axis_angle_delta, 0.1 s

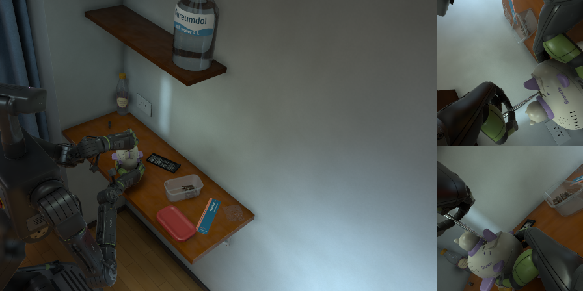R 459 17 80, 45 88 -11, 89 -46 -3, 73, tips 16 3 125, 21 92 126, 4 90 125, -12 85 121, -28 104 102. L 473 28 221, 75 63 -20, -63 77 3, 0, tips 19 -35 107, 19 -52 108, 7 -46 61, -10 -44 55, -23 -43 49. Base. Camera -286 -1063 1271, 61 49 -62, 71 -69 14

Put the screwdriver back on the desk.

right position: 0.0 -0.1 -0.1; rotation: -0.87 -0.36 -0.33 0.1; gripper: 5.8; thumb: 0.2 5.4 -1.3; index: -0.1 -3.7 -0.5; middle: 0.1 -1.9 -0.2; ring: 0.0 0.0 0.0; little: 0.0 0.1 -0.1
left position: 0.1 0.2 0.0; rotation: 1.00 0.03 0.00 1.3; thumb: 0.1 -1.3 -0.5; index: 0.5 1.8 -1.6; middle: 0.0 0.0 0.1; ring: 0.0 0.0 0.1; little: 0.1 0.0 0.0
base: 0.0 0.0 0.0
